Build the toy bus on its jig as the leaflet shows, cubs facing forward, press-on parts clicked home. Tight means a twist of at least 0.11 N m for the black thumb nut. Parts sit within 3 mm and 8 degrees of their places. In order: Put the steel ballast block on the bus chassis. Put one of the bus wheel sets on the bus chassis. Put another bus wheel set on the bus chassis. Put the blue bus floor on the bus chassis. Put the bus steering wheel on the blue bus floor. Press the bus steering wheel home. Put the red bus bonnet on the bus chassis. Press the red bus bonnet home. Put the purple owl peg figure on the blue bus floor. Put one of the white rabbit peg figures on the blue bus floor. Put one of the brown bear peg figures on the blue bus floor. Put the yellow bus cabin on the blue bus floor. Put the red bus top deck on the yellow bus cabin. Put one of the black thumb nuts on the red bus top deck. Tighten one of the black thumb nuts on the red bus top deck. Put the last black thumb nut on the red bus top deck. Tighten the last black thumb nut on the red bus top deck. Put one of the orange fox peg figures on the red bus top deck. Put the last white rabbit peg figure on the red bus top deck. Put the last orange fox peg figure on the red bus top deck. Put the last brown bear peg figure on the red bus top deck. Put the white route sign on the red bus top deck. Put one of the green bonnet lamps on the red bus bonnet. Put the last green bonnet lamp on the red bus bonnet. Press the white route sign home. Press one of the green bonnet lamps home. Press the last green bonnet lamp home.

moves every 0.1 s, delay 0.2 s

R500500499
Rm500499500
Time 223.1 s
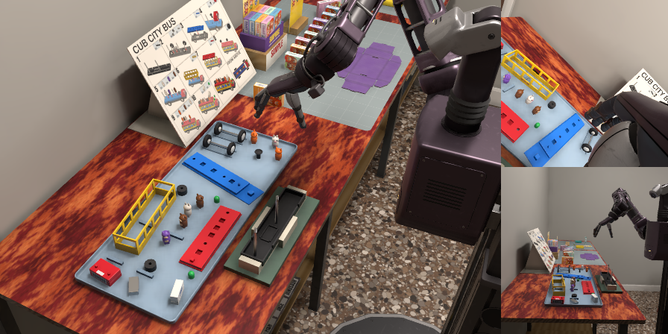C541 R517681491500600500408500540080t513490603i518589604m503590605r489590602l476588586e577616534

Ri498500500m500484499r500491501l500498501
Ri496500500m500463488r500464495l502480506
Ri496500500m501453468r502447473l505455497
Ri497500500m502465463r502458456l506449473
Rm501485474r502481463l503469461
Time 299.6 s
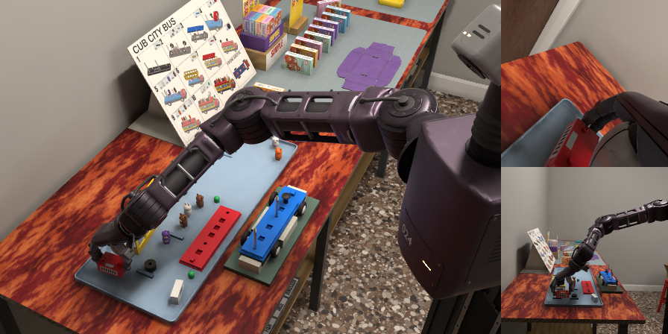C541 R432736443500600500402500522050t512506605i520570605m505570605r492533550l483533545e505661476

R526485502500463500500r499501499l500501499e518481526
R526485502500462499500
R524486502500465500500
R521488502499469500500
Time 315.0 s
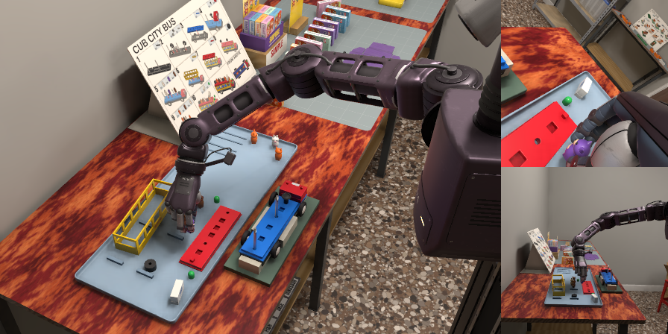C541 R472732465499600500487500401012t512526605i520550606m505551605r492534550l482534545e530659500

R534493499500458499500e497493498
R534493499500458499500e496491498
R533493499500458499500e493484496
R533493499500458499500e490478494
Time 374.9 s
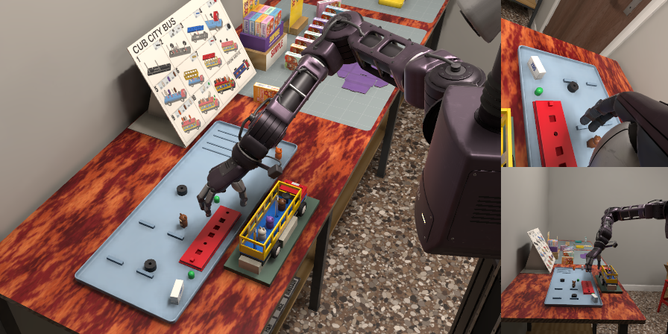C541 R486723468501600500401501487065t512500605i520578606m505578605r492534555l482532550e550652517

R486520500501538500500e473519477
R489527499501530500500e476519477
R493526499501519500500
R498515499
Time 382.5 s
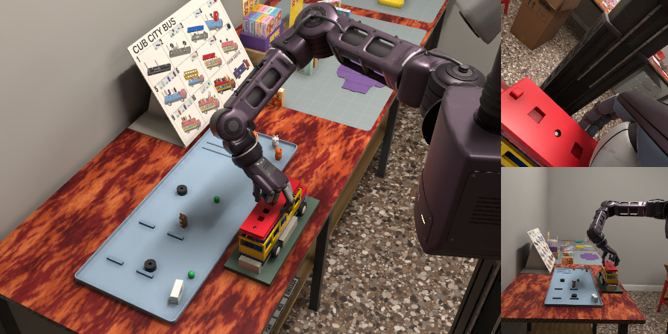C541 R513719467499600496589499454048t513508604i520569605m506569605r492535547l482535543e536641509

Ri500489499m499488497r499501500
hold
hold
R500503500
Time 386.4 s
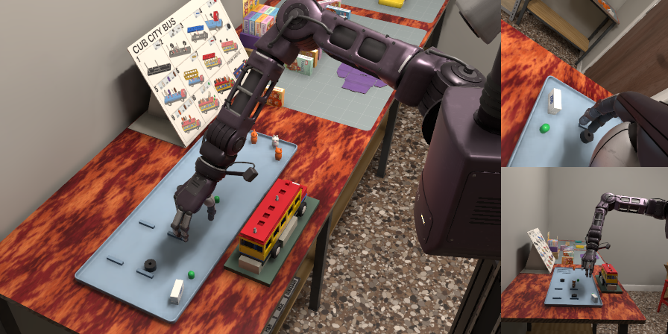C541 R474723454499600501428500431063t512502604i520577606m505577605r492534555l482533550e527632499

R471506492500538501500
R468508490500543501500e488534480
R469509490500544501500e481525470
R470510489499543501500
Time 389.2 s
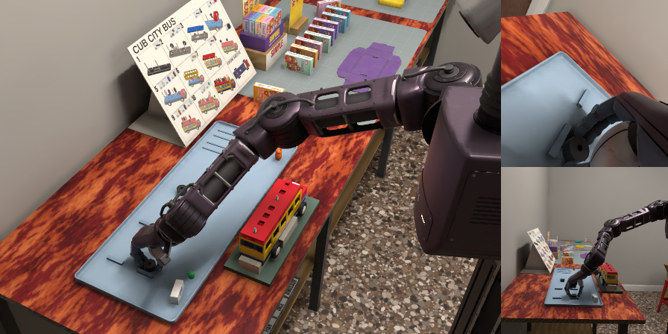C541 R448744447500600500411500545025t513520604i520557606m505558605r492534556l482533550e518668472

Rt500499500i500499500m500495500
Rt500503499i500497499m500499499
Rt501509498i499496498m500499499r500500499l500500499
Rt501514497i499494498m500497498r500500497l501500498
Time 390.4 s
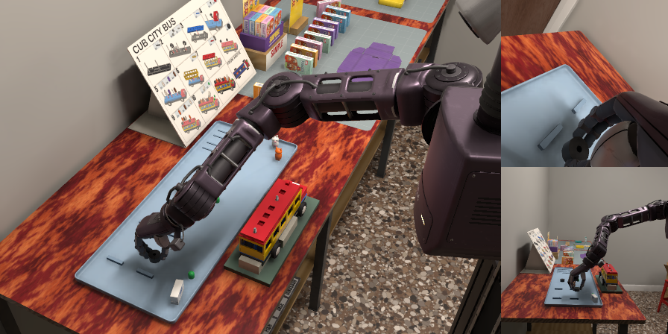C541 R452735447500600500403499524019t513522604i520555605m505554605r492534551l482533546e520661483

R528486500499460499500e513473526
R528488500499459499500t501512497r500501498l500501499
R528488500500460499500e507468513
R522489501500467500500e502475506
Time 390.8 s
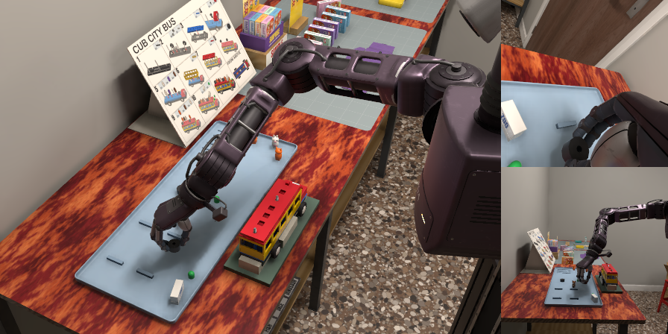C541 R464728447500600500407500464019t513522604i520555605m505554605r492534549l482534544e527648498

R516492500500476500500e502484504
R514494500500480500500r499501499l500500499e507498508
R515492499500478500500e514510514
R521492500500471500500
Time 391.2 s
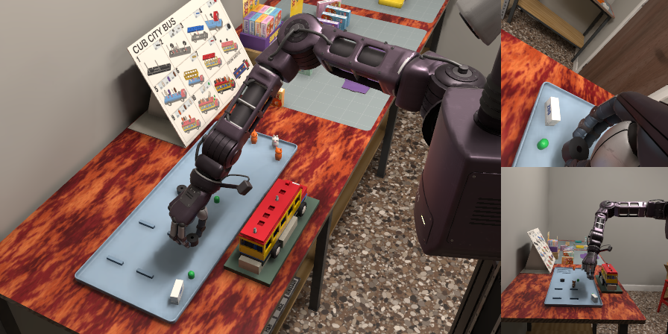C541 R472724448500600500429500430019t512522604i520555605m505554605r492534548l482535543e528641501

R525490500500464500500
R527488500499460500500
R527488500499459500500
R528488500500459500500
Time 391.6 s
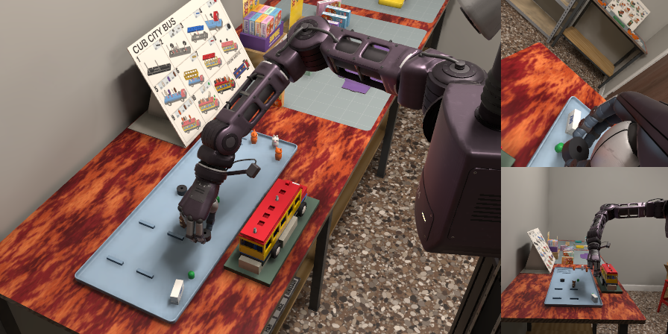C541 R480721448500600500462500407019t512522604i520555605m505554605r491535547l482535543e535648507

R528488500500459500500e497500498
R528488500501459500500e494496496
R527488500501459500500e490491493
R527489500501459500500e490491492
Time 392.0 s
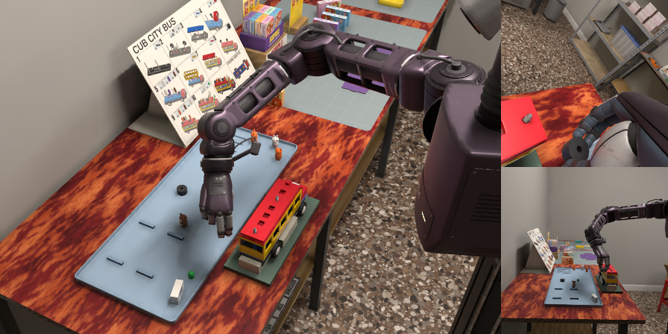C541 R490717449500600499510499400019t512522604i520555605m505554605r491535547l482535543e535649507

R526491500501460499500e490490491
R520498500501470499500e489491490
R513506500501480499500e493495493
R507507500500490500500e496499496
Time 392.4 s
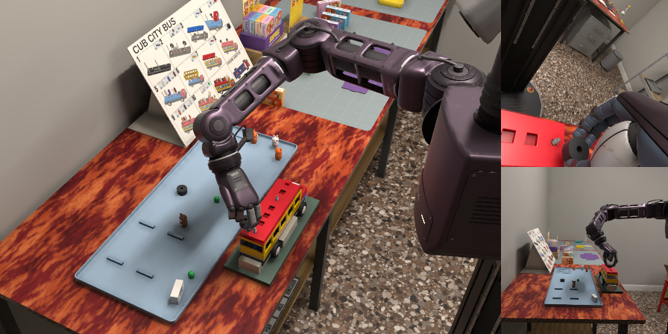C541 R501712449500600499564500424019t512522604i520555605m505554605r491535547l482535543e531645504

hold
hold
R500500499501501500500
hold
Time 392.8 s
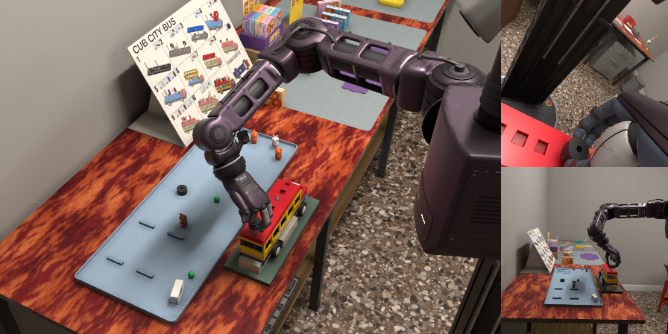C541 R504714449500600499574499432019t512522604i520555605m505554605r491535547l482535543e530645503

hold
R501501499501500500500
R502504498
R502505498501500499500
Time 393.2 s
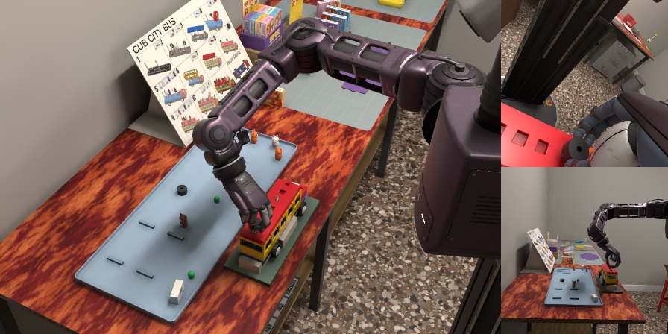C541 R503714449500600500573500432019t512522604i520555605m505554605r491535547l482535543e530645502

R501506499
R500506499
R500506499
R501504499
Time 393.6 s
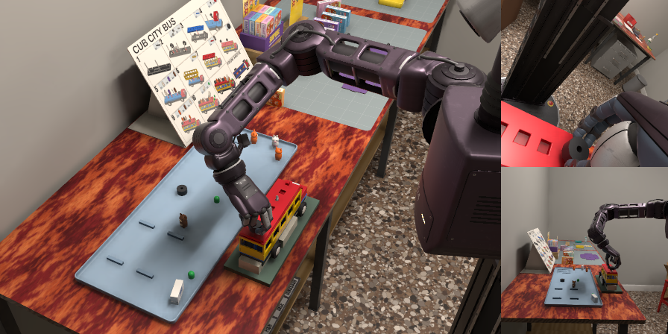C541 R504717449501600501573500432019t512522604i520555605m505554605r491535547l482535543e529646502

hold
hold
R501500499500515501500
R501501499500530502500
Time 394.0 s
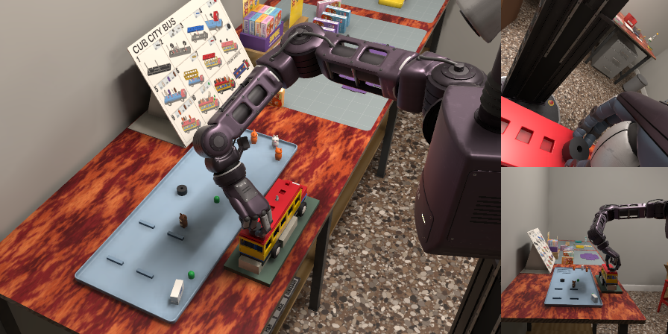C541 R504718449501600501573500432019t512522604i520555605m505554605r491535547l482535543e529647501

R501501500499540502500e523497523
R501501500499540501500
R500500499500540500500
R500501499500541500500
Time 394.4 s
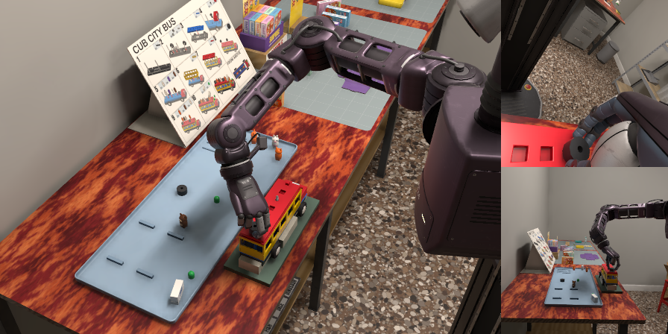C541 R504718449499600500536500407019t511522604i520554605m505554605r491535547l482535543e537646509

R500501500500541500500t503512497r500501500e519490514
R501501500500539500500
R501501499500533500500e512493508
R501500499499527500500
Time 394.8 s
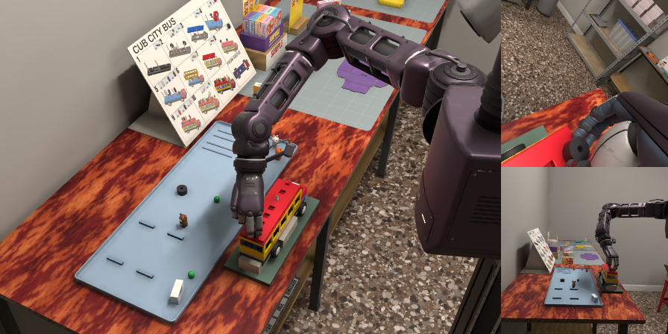C541 R503718449500600501488501401019t512522604i520554605m505554605r491536547l482535543e543644514

R501501499500522500500e506497504
R501501499500519500500
R501501499500518500500
R501501499500518500500
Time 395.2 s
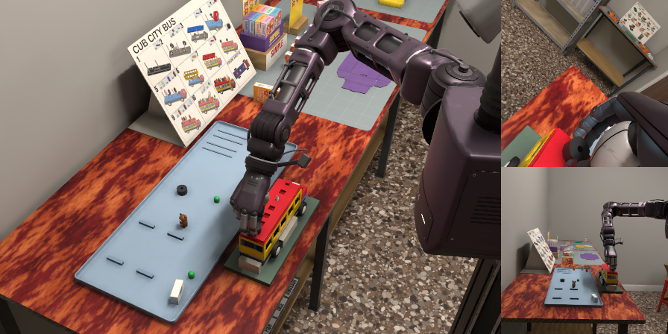C541 R504718449500600500451500413019t512522604i520554605m505554605r491536547l482535543e547641517

R500501499501520500500
R500501499501523500500
R501501499500529500500
R501501499500536500500
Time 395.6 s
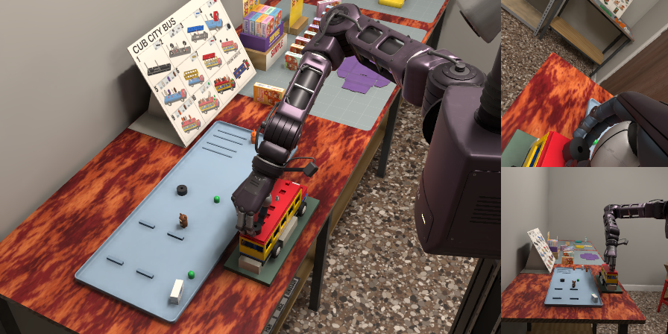C541 R504718449500600500430500429019t512522604i520554605m505554605r491536547l482535543e551647518

R500500500500540500500e497519495
R500500500500542500500t504513497
R500500499501542501500
R500501499501539500500
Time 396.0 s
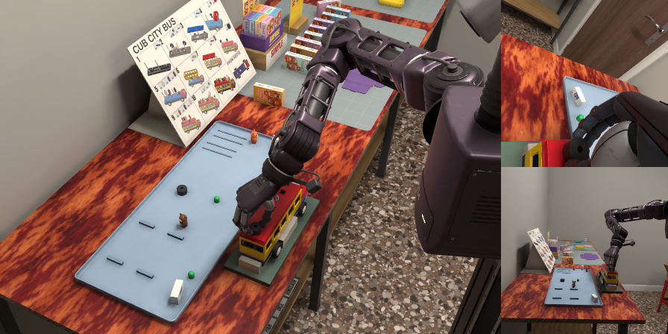C541 R504718450500600500404500471019t512522604i520554605m505554605r491536547l482535543e550654517

R500500499501526500500
hold
hold
R500500499500500500500
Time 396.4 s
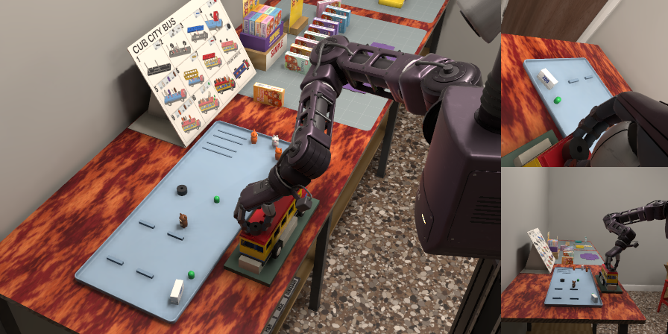C541 R504718450500600500400500507019t513522604i520554605m505554605r491536547l482535543e546660513

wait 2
Rt501507498i500497499m500498499
Rt500501500i500499500m500499500
Rt500498500i500502500m500502500
Rt500496500i500504500m500504500
Rt500495500i500507500m500507500r500500501l500500501
Ri500505500r500497503l500499504
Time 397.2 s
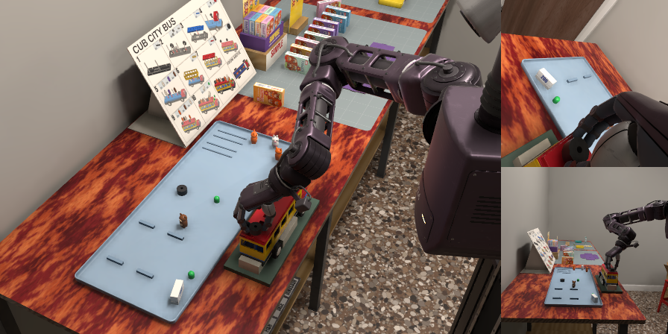C541 R504718450500600500400500508023t512520605i520556605m505555605r491536547l482535543e545660512

Rt500499500r500498505l500499503
Rr500499503l501499505
R500500499500489500500r500500502
R500499498500469500500r500500502l501499503e515482514
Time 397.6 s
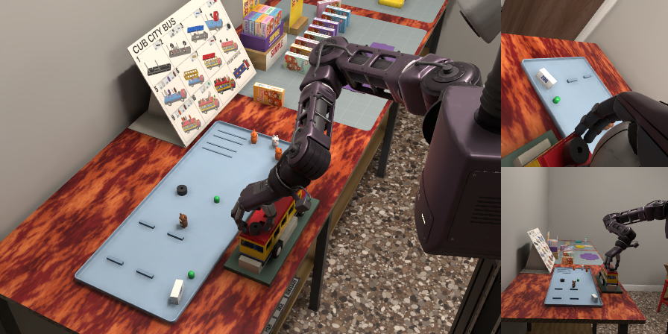C541 R504718450500600500400500508032t512516605i520561605m505561605r491534551l481534546e545660512

R501499499501452500500
R502499499500446500500r500500502l500500501
R501499499500449500500r500500502l500500501
R500498499499458500500
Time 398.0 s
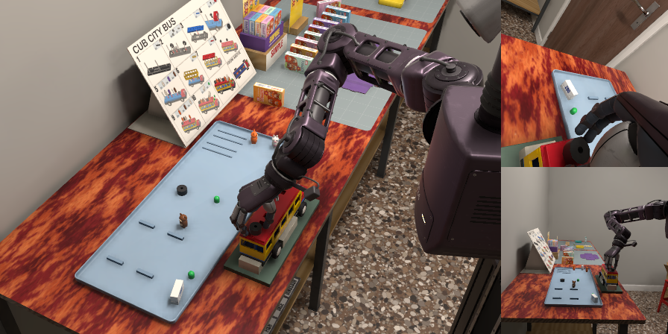C541 R504718449500600501410501456032t512517605i520561605m505561605r492534553l482533549e551653518

R499499499499467500500e491475498
R499499499500473500500r500500501
R499500499500476500500e488483495
R500500499501476500500e493497496
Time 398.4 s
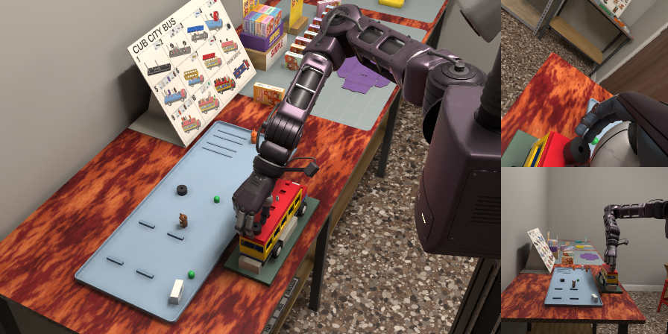C541 R504718449500600500442500419032t512517605i520561605m505561605r492534555l482533550e549643518

R501500499500475500500
R502499499500471500500
R501500499500464500500
R501500498500455500500
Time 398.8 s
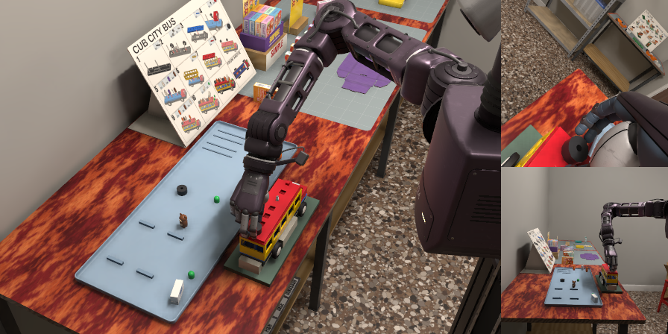C541 R504718450500600501473500404032t512517605i520561605m505561605r492534555l482533550e546643516

R501499498500448500500
R501499498500445500500
R501499499500444500500e466503471
R501500499500444500500e463495466
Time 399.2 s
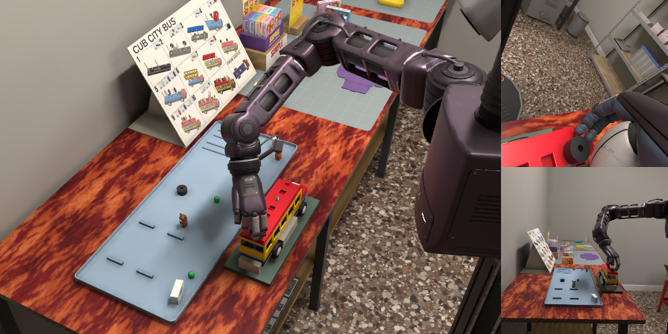C541 R504718449499600500537501407032t512517605i520561605m505561605r492534555l482533550e538648510

R501500499501445500500e463483462
R501499499501445500500e463474456
R500499500501444500500
R500499500501445500500
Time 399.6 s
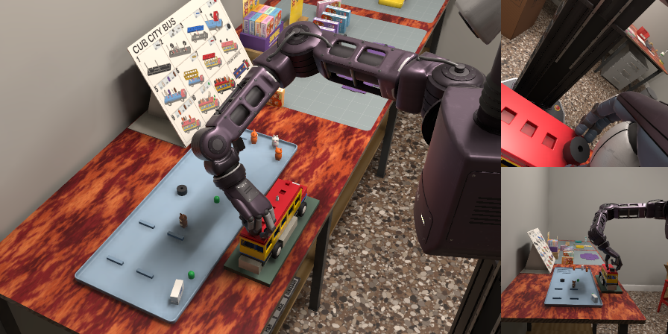C541 R504718449500600500586500450032t512517605i520561605m505561605r492534555l482533550e527646500

R501500501501445500500e477472454
R501499500501445500500e481469455
R500499499500456500500
R501499499500476500500e496492487
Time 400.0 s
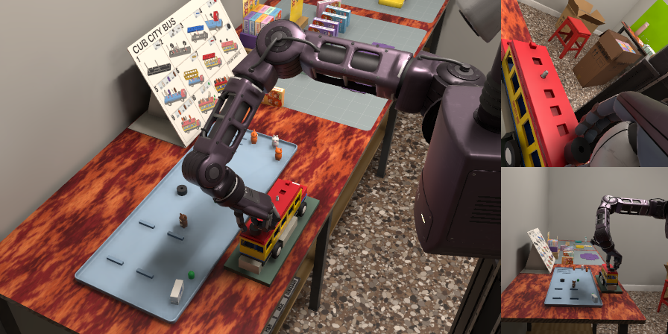C541 R504718450500600500597500522032t512517605i520561605m505561605r492534555l482533550e516636483

R501500500
hold
hold
hold
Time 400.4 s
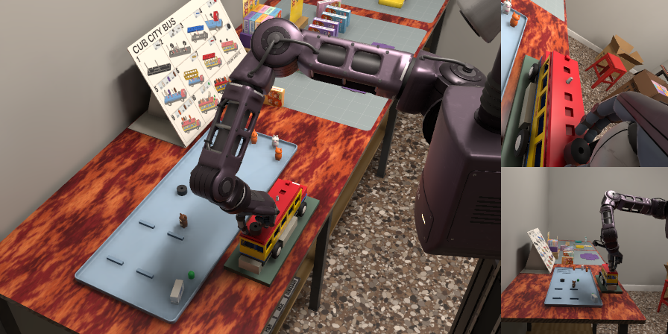C541 R504718450500600500586500551032t512517605i520561605m505561605r492534555l482533550e514631475

hold
Rt500505500i500495500m500495500
hold
Rt500505500i500495500m500495500
Rt500505500i500495500m500495500
Rt500499500i500495500m500498500
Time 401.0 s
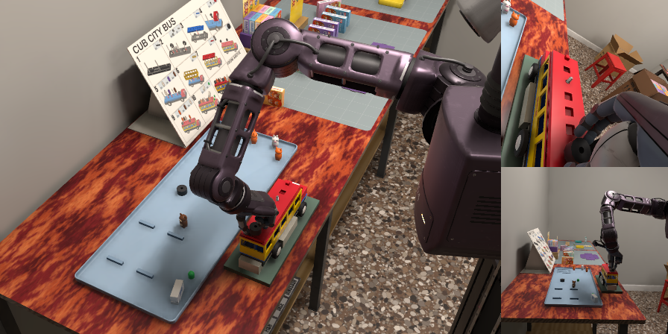C541 R504718450500600500586500550024t512521605i520557605m505557605r492534555l482533550e514631475

Rt500499500i500494500m500501500
Rt501505499i499498499m500498499
Rt501510498i499497499m500495499r500500498l500500498
Rt501508498m500496499l501500498
Rt501508498i499496498r500500497
R501500499500508500500i499495498m500495498l501500498
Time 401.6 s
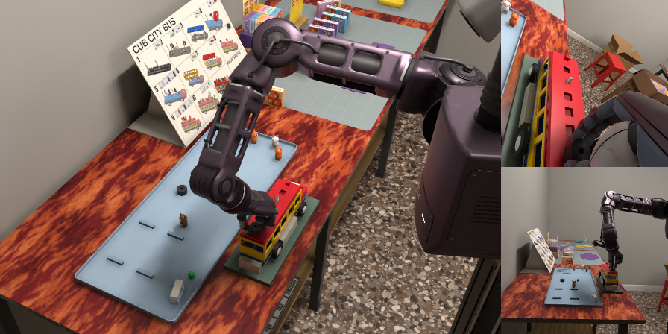C541 R504718450500600500586500550020t513522604i520554606m506556605r492534554l482533549e514631475

R502500498500524500500r500500498
R502500498500537500500t500508498r500500498l500500498e506505517
R502500498500541500500
R501500498500542500500m499496499r500500498l500500498
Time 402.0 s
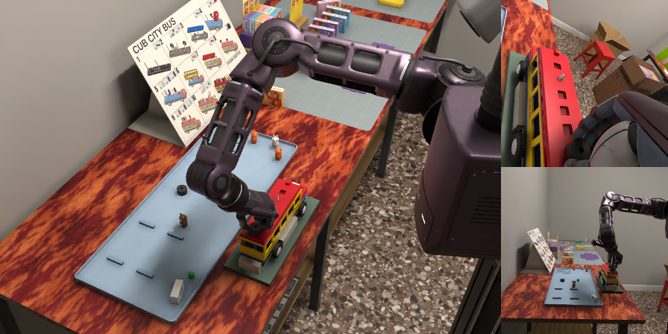C541 R504718450500600500597500525020t513522604i520554605m506555605r492533552l482533547e515633479

R501500498500542500500e512504525
R501500498500542500500t500509498r500501498l500501498e516507530
R501500497500543500500e521514536
R501500498500542501500e525520540
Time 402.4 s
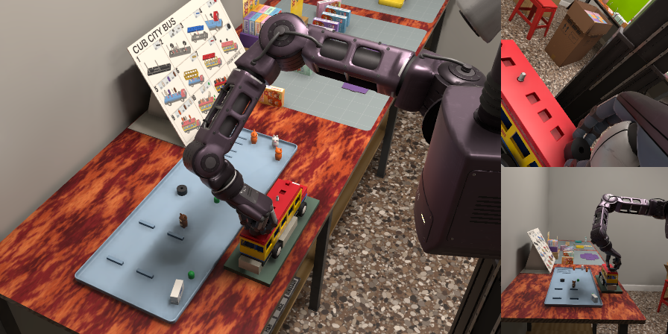C541 R504718449500600501595500468019t513522604i520554605m505555605r492534549l482533545e519634488

R501500498500542501500t500510498r500501499l500501499
R500500498500542500500t500512497i499495499m500495498
R500500498499542500500t499511498m500496499r500501499e527506528
R500500498499542500500t499509498i500496499m500497499
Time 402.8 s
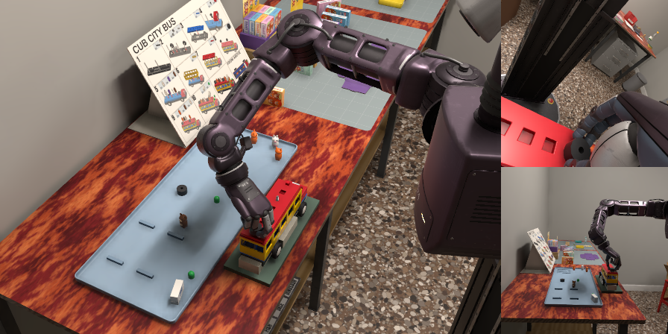C541 R504718449500600501562501422019t513522604i520554605m505555605r492535548l482534543e529640502

R500500498500542500500t499510498r499501499
R500501498500542500500t499509498e525499520
R500500498500542500500
R500500499500538500500t500511497m500496498
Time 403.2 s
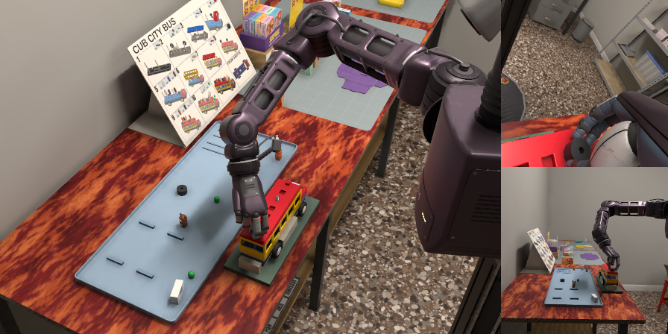C541 R504718449500600500510500401019t512522605i521553605m505555605r491536547l482535543e539640511

R499500499500529500500t501512497i499496499m500495498
R499500498500520500500t502512497e512508509
R500500498500515500500t502512497i499495499
R500500500500513500500i499496499
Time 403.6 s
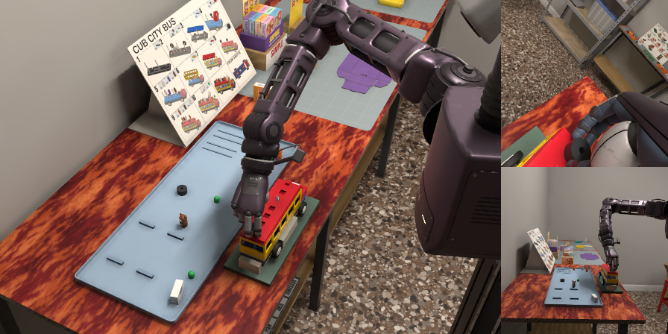C541 R504718449500600500469500405019t511521605i520552605m505554605r491536547l482535543e543637514

R500500499500512500500
R500501498500517500500
R501501498500525500500
R500500499500532500500
